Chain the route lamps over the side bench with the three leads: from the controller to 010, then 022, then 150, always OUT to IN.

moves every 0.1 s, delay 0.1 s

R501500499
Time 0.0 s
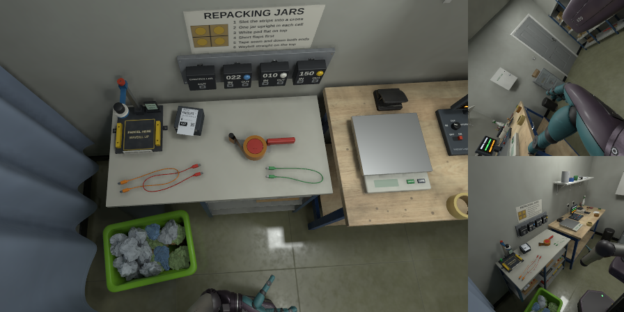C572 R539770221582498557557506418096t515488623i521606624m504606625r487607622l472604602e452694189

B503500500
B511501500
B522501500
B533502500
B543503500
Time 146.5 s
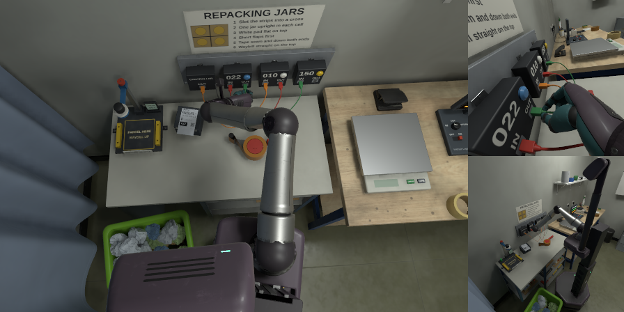C572 R509781416507565576600500491000t513545622i516560626m507545562r490542556l478541551e531695338

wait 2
R494500505t505519490i505471487m500500501r500501500l500500501
R494500502t504503497i503485494m500500503r500499504l500500503e502501500
R495500500t502485502i500502499m500500506r500498508l501498507e503501500
R495499498t502478503i499508500m500499506r500499506l501498505
Rt501476503i499509500m500499505r500500503l500499503
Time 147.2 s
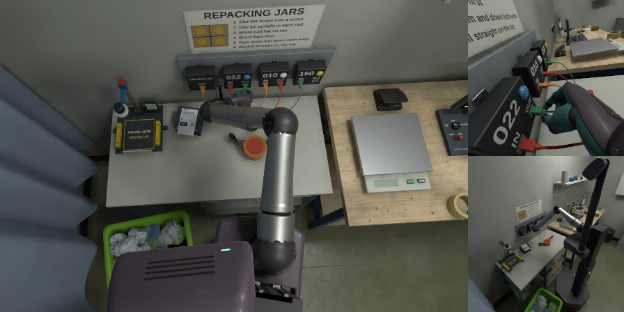C572 R508781416507564576600500491000t514544621i516563625m507545565r490541560l478541554e532695339

Rt500487502i500506500m500500503r500500502l500500502
R502500497t500496500m500500502r500500502
R505499497m500500502
R509497497m500499504r500500502l501500501
R511494497i500498500
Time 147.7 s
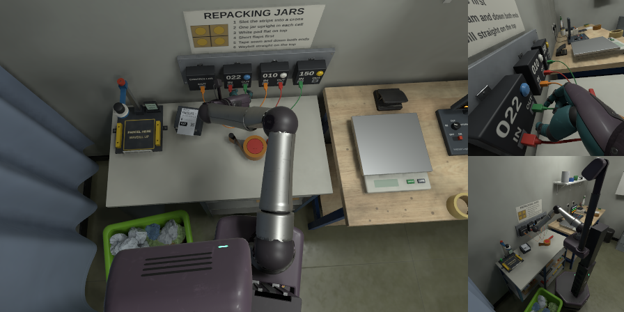C572 R507781416506564577600500492020t515523624i515573625m507544571r490541564l478539558e532695338

R511487496
R509480492l500500501
R507470485
R505462476i500499500
R504458466
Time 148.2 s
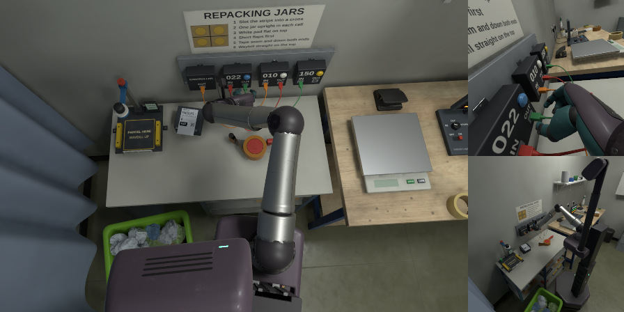C572 R510776414506564577600500492019t515523624i515571625m507543574r490541566l479539560e535690336

R504457458
R505463449
R505470443e512465477
R506479438e511470478
R506485436e509474479
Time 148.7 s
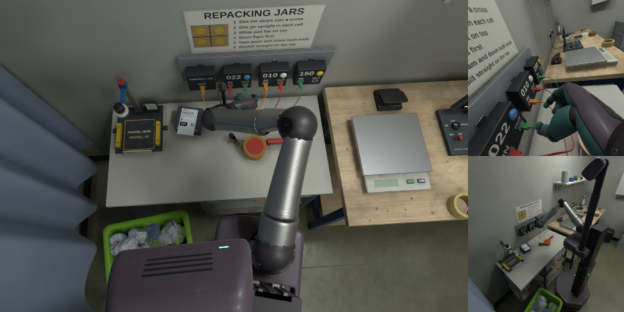C572 R512761396505564577600500493019t515523624i515571625m507543574r490541566l479539560e541672326

R506488436e506476480
R505490439e504478482
R504492449
R504494461
R503496476
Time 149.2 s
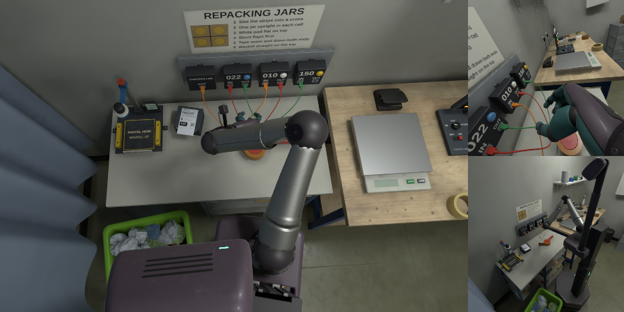C572 R513757375505564577600500493019t515523624i515571625m507543574r490541566l479539560e542665320

hold
hold
hold
hold
hold
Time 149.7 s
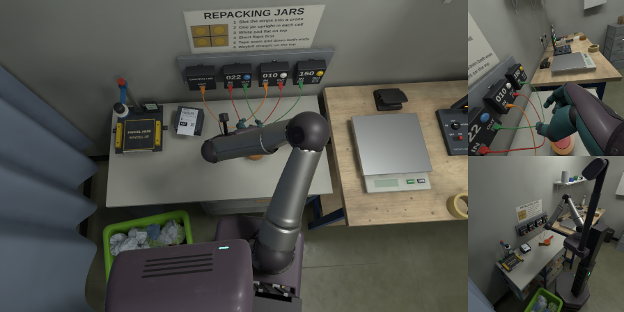C572 R513756370506564577600500492019t515523624i515571625m507543574r490541566l479539560e542663319

hold
hold
hold
hold
hold
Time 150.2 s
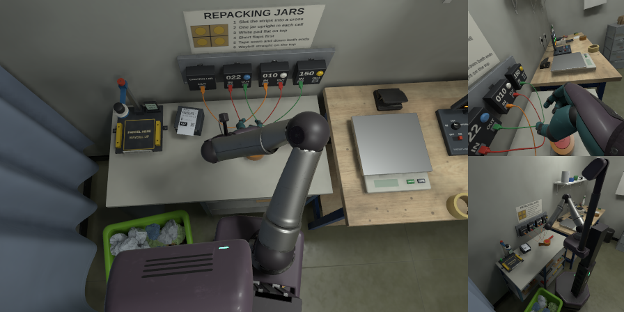C572 R513756370506564577600500492019t515523624i515571625m507543574r490541566l479539560e542663319

done
